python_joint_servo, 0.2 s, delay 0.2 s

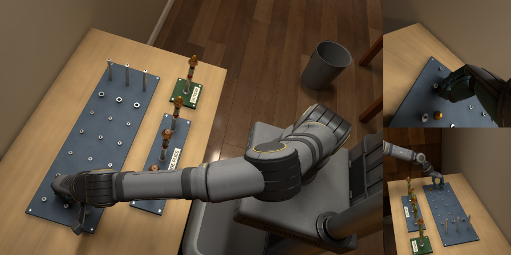R joints 117 -62 133 75 18 32 45, 577 262 18, 0 0 -100, 97 -26 0, 3, tips 13 30 104, 20 46 106, 6 47 105. Torso joints 509. Base. Camera 345 479 802, 0 -55 -84, -95 -25 16
arm.servo_j([2.049, -1.078, 2.316, 1.302, 0.313, 0.563, 0.785])
arm.gripper.move(0.003)
arm.move_thumb(0.013, 0.030, 0.104)
arm.move_index(0.020, 0.046, 0.106)
arm.move_middle(0.006, 0.047, 0.105)
torso.move(0.509)
base.move(0.000, 0.000, 0.000)

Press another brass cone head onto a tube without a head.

arm.servo_j([1.981, -0.816, 2.293, 1.537, 0.265, 0.485, 0.597])
arm.gripper.move(0.000)
arm.move_thumb(0.013, 0.033, 0.104)
arm.move_index(0.020, 0.045, 0.105)
arm.move_middle(0.005, 0.046, 0.105)
base.move(0.000, 0.000, -0.001)
